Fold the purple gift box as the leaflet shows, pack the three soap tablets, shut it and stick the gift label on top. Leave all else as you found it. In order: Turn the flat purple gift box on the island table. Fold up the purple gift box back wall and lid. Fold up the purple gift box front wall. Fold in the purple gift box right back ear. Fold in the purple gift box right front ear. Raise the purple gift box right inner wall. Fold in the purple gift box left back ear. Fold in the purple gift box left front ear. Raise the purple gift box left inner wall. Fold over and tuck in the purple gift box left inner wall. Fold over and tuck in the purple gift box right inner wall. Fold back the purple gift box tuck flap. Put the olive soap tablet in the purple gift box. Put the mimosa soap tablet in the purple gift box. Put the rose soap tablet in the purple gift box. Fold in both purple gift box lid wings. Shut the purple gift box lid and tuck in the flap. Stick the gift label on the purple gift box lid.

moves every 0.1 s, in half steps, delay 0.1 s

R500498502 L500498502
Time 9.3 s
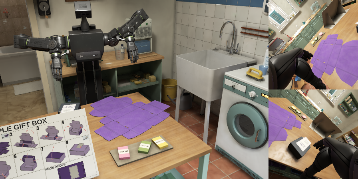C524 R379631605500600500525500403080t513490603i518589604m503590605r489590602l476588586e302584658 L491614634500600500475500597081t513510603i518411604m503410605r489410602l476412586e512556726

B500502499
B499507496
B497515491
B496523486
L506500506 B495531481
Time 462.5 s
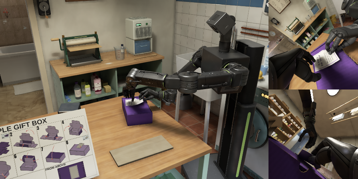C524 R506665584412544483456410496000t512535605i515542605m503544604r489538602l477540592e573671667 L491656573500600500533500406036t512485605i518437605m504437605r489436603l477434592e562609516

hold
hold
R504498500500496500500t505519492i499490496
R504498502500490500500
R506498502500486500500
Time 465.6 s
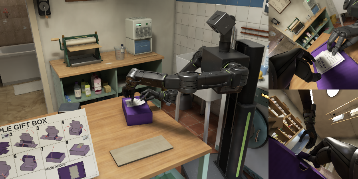C524 R507665584412544482457410495000t513533605i521539604m504544604r489538602l477540592e575672667 L491656573500600500533500406036t512485605i518437605m504437605r489436603l477434592e562609516

hold
R502498502
hold
hold
hold
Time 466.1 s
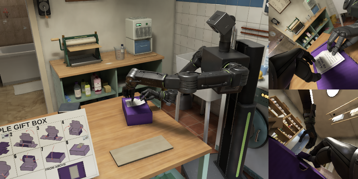C524 R507665584412544482457410495000t513533605i521539604m504544604r489538602l477540592e575672667 L491656573500600500533500406036t512485605i518437605m504437605r489436603l477434592e562609516

L501518516
L501538532
Rt506521491i496492496 L500554546
L500558550
L501548538
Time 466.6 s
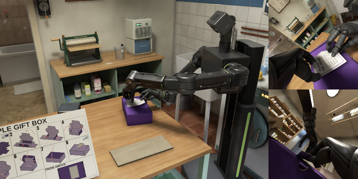C524 R507665585412544482457410495000t514534605i520541605m504544604r489538602l477540592e575672667 L490662578500600500533500406036t512485605i518437605m504437605r489436603l477434592e561612519

L503538522
L504528506
L504524502
hold
Lt500499500
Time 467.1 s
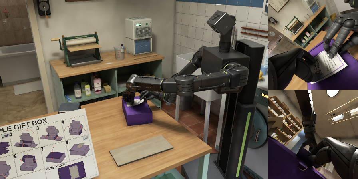C524 R507665585412543482457410495000t515535604i520543606m504544604r489538602l477540592e575672667 L490668581500600501533501406036t512485605i518437605m504437605r489436603l477434592e560616522

Ri496487494 L502516498t501499500m500499501
hold
hold
Rt502519492i493486494m500496498 Lt501498500
Rt501510497i494492497m500498499
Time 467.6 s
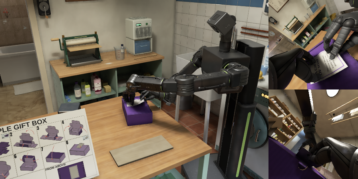C524 R507665585412543482457410495000t516535605i523542605m504543604r489538602l477540592e575672667 L490668582500600500533500406036t512486604i518437605m504438605r489436603l477434592e560616523

Rt501500500i501499500m500499500 Lt502497500i500500501m499498502
Rt501499500i505501500m500501500r500501500l500501500
Rt501499500i503502501m500502500r500502500l500502500
Rt501498500i502502501m500503500r500503500l500503500
Rt501498499i501503500m500503500r500504500l500504500
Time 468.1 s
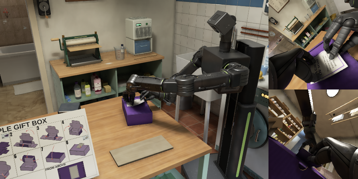C524 R507665585412543482457410495000t515532605i523545606m504545604r489540602l477542592e575672667 L490668581499600501533501406036t512486604i518437606m503438605r489436603l477434592e560617522

Rt499492499i500510499m500509501r500511500l499512501 Lt502497500m500497501
Rt498491499i497509500m500507501l500510500
Rt497492499i497508499r500508500l500506500
Ri497503499r500505500l501504500 Lt502496501
Rt497498499i497500499 Lm499497502
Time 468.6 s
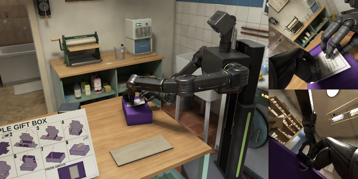C524 R507665584412543482457410495018t514522604i520553606m504553605r489552602l477553592e575672667 L490668581499600501533501406035t512485604i518437606m504437605r489436603l477434592e560617522

Lt502497500
Rt498501500 Li500501499
Lm499497501
Rt498502500
Rt498502500
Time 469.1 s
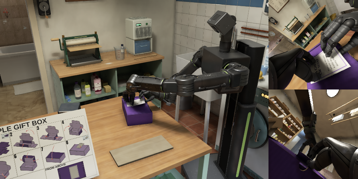C524 R507665584412543482457410495018t513522604i518553605m504553605r489553602l477555592e575672667 L490668581499600501533501406035t513485605i518437605m503437605r489436603l477434592e560616523

Rt498502500
hold
Rt500501500
R500500500t501502500
hold
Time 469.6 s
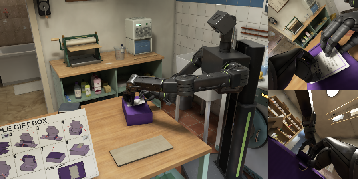C524 R507665585412543482457410495016t511524604i518553605m504553605r489553602l477555592e575672667 L490668581499600500533501406035t512485604i518437605m503437605r489436603l477434592e560616523

Lm499497502
hold
hold
R498502500 Lt503497500
hold
hold
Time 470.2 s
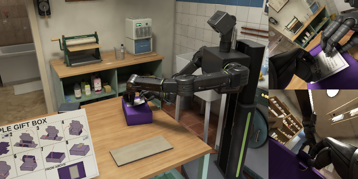C524 R507665585412543482457410495014t512526604i518553605m504553605r489553602l477555592e575672667 L490668581499600500533501406035t512485604i518437605m503437605r489436603l477434592e560616523

Lm500496502
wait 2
R506500502
R514500503
R520498505
R524498505e520514503 Lm499496503
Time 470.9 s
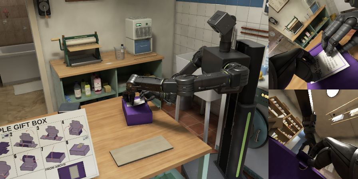C524 R508665585412543482457410495014t512526604i518553605m504553605r489553602l477555592e576672667 L490668581499600501533501406035t513485604i518437605m504437605r489436603l477434592e560616523

R532496505e530520501
R538494507e534520505 Lt502497500
R542490512502498498500
R537488519502494496500
R522482543506482488500 Lm499495502
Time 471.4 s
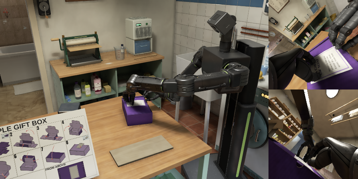C524 R515664586412544482456410494014t512526604i518553605m504553605r489553602l477555592e580675669 L490668581499600501533501406034t513484605i518437605m503437605r489436603l477434592e560616522

R504474566511468480500
R487464592517452473500e488388658
R480458605519442469500e491344676
R478454609521440467500 Lt501499500
R480456603519442467500 Lm500495502
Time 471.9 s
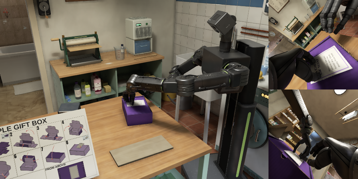C524 R515658602429561463447421470014t512526604i518553605m504553605r489553602l477555592e580654697 L490668581499600501533501406034t513484604i518437605m503437605r489436603l477434592e560616522

R485464579513458474500
R490474554507474482500 Lm500494502
hold
R496494512500494496500
Lt500499500
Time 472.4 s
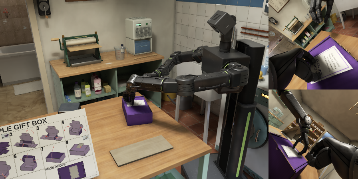C524 R514653613445571455445429455014t512526604i518553605m504553605r489553602l477555592e583636710 L490668581499600501534501406034t513484604i518437605m503437605r489436603l477434592e560616522

Lm499494502
hold
R500500498
hold
Lm500493502
R500500496 Lm500493503
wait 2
